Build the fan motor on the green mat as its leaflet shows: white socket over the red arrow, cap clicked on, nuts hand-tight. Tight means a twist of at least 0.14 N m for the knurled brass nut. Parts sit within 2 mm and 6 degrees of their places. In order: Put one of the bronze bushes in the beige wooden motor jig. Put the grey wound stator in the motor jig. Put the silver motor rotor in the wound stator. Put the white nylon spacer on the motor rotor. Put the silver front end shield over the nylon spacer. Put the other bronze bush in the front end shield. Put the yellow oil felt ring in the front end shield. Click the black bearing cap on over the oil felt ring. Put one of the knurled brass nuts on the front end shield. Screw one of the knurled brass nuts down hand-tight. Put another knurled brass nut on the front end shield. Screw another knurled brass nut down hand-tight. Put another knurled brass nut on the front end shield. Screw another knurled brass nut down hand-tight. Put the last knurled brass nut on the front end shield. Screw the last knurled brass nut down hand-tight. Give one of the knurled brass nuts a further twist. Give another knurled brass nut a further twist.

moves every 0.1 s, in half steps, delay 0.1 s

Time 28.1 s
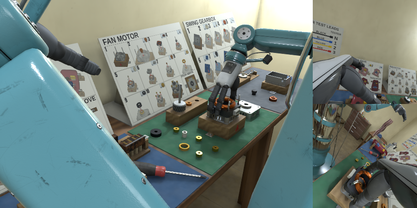C526 R556602459500600500433500426093t515493624i521601625m504601626e631548447 L468530342533550580589513456096t515512623i521394624m504394625e522562280

R500452500
R501458498
R500474500
hold
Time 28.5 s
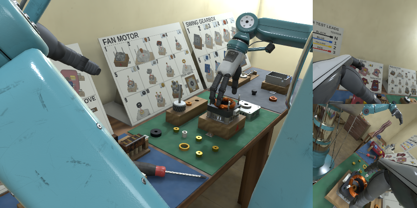C526 R556593459500600501433500426093t515493624i521601625m504601626e633545448 L468530342533550580589513456096t515512623i521394624m504394625e522562280

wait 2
Ri499500500m500498500
Rt500499500i498501500m500483498
Rt500497499i496503499m501458484
Rt500496499i495504499m502448461
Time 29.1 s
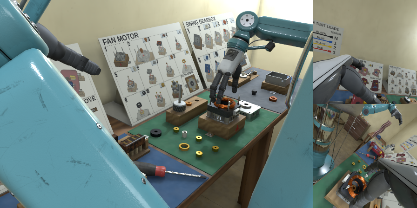C526 R556593459500600500433500426084t515492624i519602625m504581622e633545448 L468530342533550580589513456096t515512623i521394624m504394625e522562280

Rt500496499i496504499m502463455
Rm502485466
hold
Rm500499495
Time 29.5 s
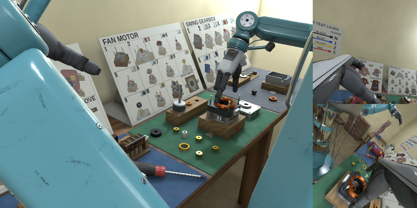C526 R556593459500600500433500426072t515488623i516605624m506544577e633545448 L468530342533550580589513456096t515512623i521394624m504394625e522562280

hold
hold
R493488505496516495500t500504501i500489502
R483478511491532491500t500510501i500483502
